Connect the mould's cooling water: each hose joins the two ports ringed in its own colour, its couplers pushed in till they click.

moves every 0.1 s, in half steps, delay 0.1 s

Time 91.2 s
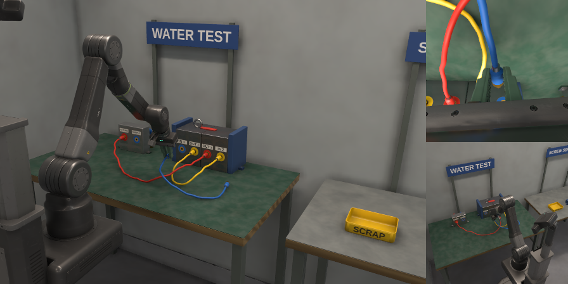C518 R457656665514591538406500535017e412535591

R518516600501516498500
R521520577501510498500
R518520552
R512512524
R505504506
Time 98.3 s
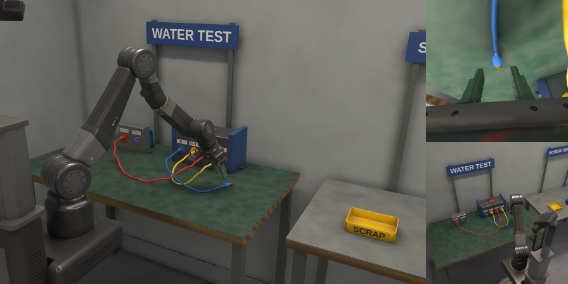C518 R516663632535591523444500583038e440543586

R514536508500498500500
R519552512
R519552512
R514542511
R509528507
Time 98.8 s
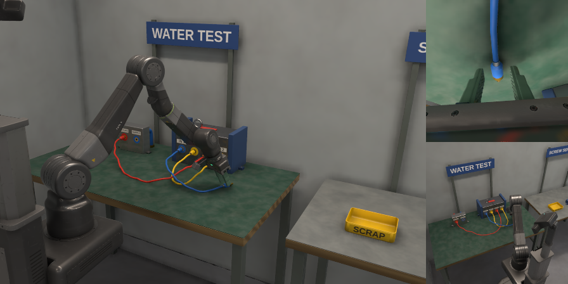C518 R520675635535591524443501582038e446550591

R503512502
R500502500
hold
R498498499500498500462
hold
hold
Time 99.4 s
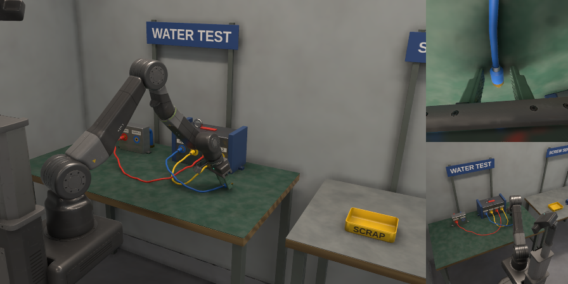C518 R521677635535591524443500582038e448554593

hold
hold
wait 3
R492466504
R485432509502500501500
R471410515
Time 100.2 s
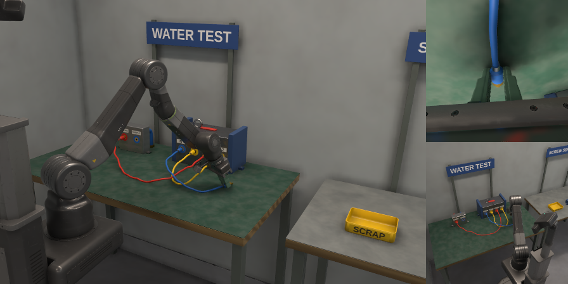C518 R521675636535591524443500582017e447552592

R459408524500498500500
R441418537500494500500
R425434548500492500500
R413458554500490500500
R407476557500488500500
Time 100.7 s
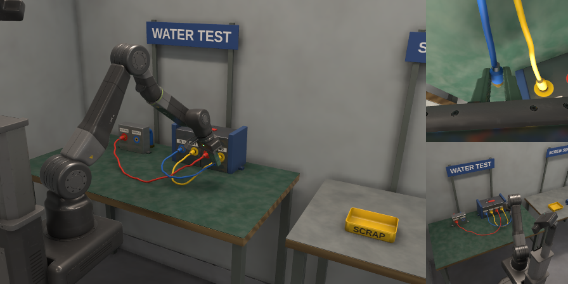C518 R508654644534591526440500580017e433540587

R406490559500488500500
R405496558500490500500
R403500559502490501500
R405502560502488501500
R405500560500488500500
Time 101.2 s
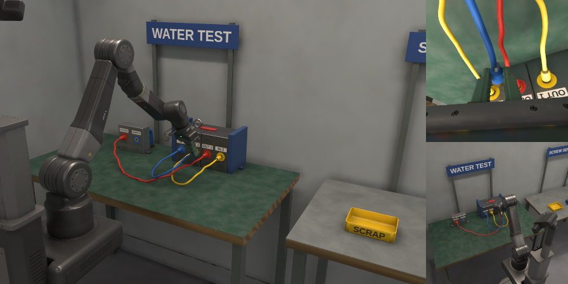C518 R483651660531591529432500573017e420537591

R406500559500488500500
R405500558502488501500
R406500559502488501500
R405500560500490500500
R405502560500490500500
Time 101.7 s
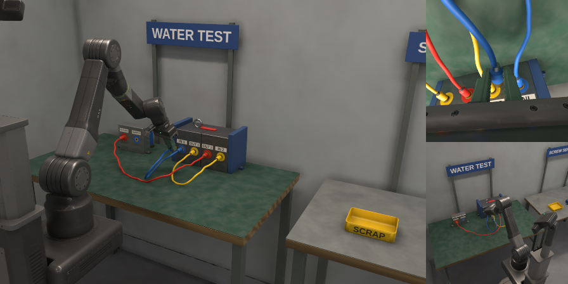C518 R458651676528591532425500566017e408537597

R405502558502488501500
R406500556502488501500
R406500559502488501500
R406500559500488500500
R406500559500488500500
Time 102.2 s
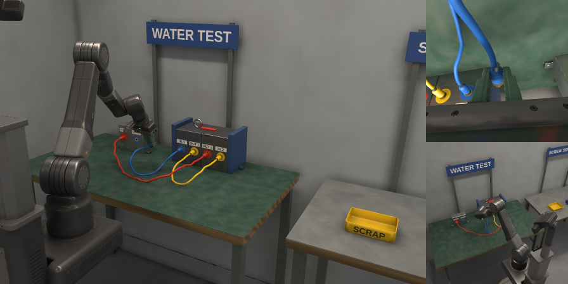C518 R432652692524591535418500558017e397541604

R406502559502490501500
R409504561502490501500
R414508565500490500500
R426518572
R445530574502496501500
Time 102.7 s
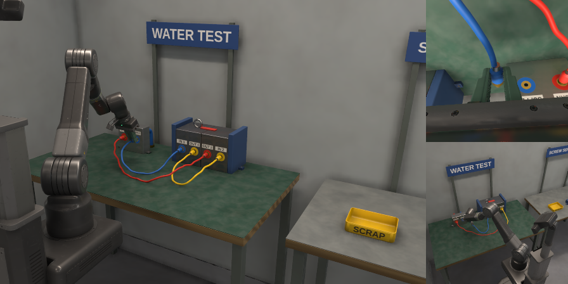C518 R408653709521591536413501549017e385549612

R475534562
R501528541502498501500
R509514517
R505504504
hold
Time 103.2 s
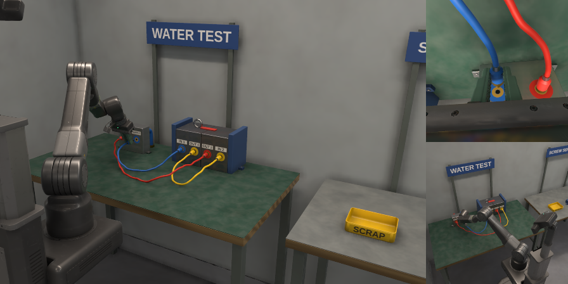C518 R401661723520591537412500547017e382561622

hold
hold
R502498497
R504498495
R506498495
hold
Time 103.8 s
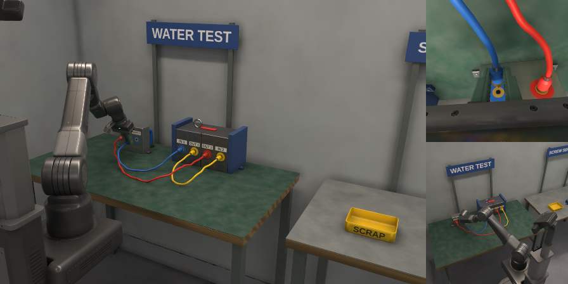C518 R402661723520591537412500547017e382561622

hold
hold
R505496506
R509494515
R509496517
R507498513
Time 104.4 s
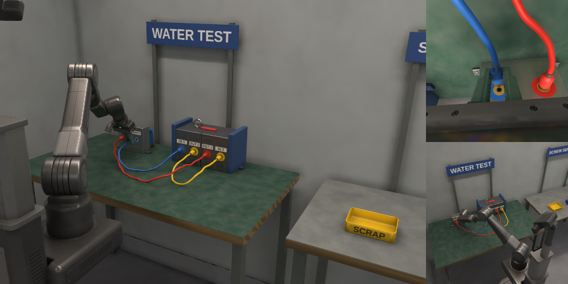C518 R403661725520591537412500548017e383562623

R509498512
R509496515
R512498517
R514496521
R516496528
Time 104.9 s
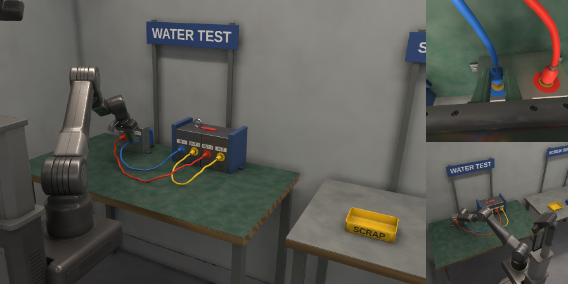C518 R405661728520591536412500548017e384565626

R518496532
R518498532
R515498529507498498500
hold
hold
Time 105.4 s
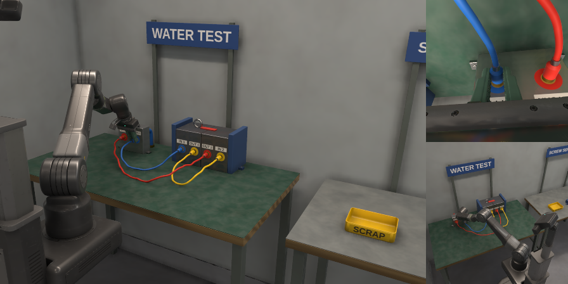C518 R406661730519592534412501548017e385569628

R504498508
R496498495
R496498492
hold
hold
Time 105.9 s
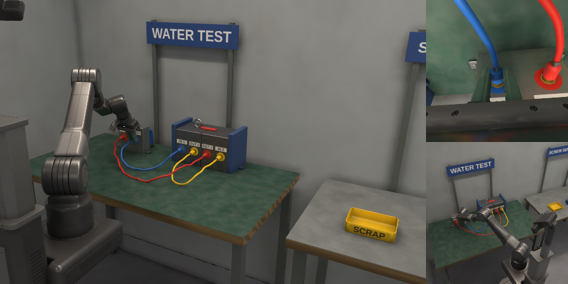C518 R406661730520591537412500547017e384566627

R501496496500500500513
R501498498500500500521
hold
hold
hold
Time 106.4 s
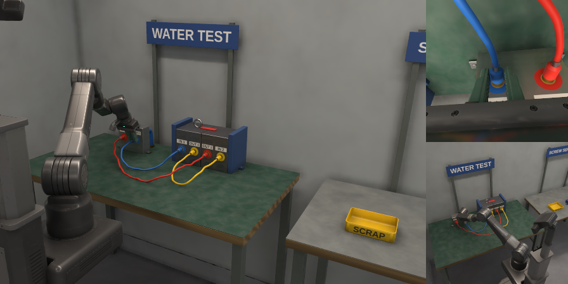C518 R406661730520591537412500547021e384566627

hold
hold
R497468488502500501540
R491438475502500501540
R479416458500500500540
R472414445500500500532
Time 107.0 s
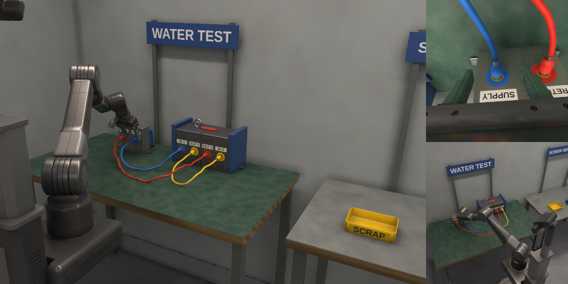C518 R405655728520590538412500547078e384562623

R465412435
R464416429
R462422425
R464428426
R469440438
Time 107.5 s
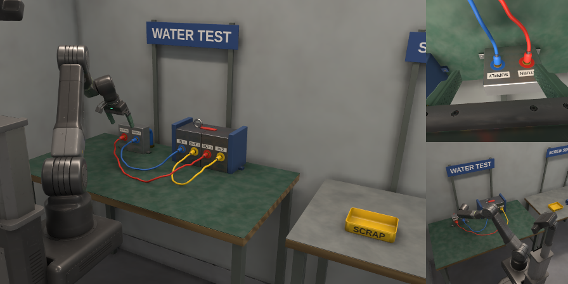C518 R395633711520590538412500547110e381542605

R477456454
R488476476
R497490490
hold
hold
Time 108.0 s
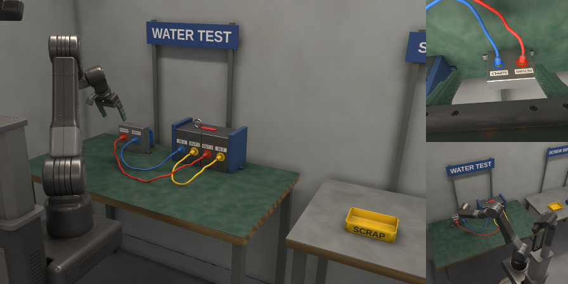C518 R390623702520590538412500547110e379535594

hold
hold
hold
hold
hold
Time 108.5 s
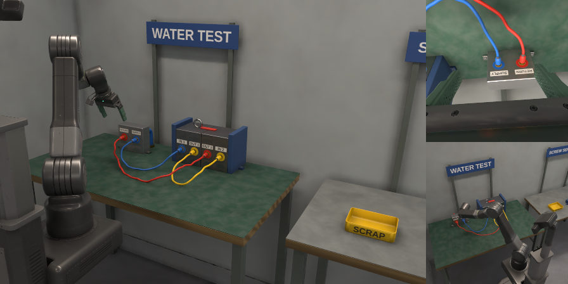C518 R390623702520591538412500547110e379535594

hold
hold
hold
hold
hold
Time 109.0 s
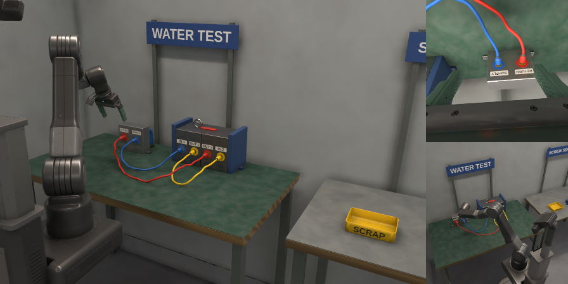C518 R390623702520591538412500547110e379535594

done
